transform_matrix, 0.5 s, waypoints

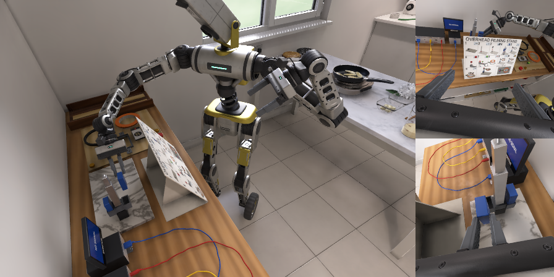R 622 -205 183, 41 54 -73, 79 -61 0, 19. L 326 238 446, 40 -70 -59, -84 -54 8, 110. Base. Camera 986 425 849, -67 -39 -64, -46 89 -5
right matrix: 0.449 0.793 0.413 0.622 0.580 -0.610 0.540 -0.205 0.679 -0.003 -0.734 0.183; gripper: 0.019
left matrix: 0.375 -0.836 0.400 0.326 -0.465 -0.543 -0.700 0.238 0.802 0.076 -0.592 0.446; gripper: 0.110
base: 0.000 0.000 0.000

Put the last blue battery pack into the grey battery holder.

right matrix: 0.448 0.793 0.414 0.620 0.579 -0.610 0.541 -0.207 0.681 -0.003 -0.732 0.184; gripper: 0.000
left matrix: 0.375 -0.837 0.399 0.327 -0.466 -0.542 -0.699 0.237 0.802 0.076 -0.593 0.446
base: 0.000 0.000 0.042
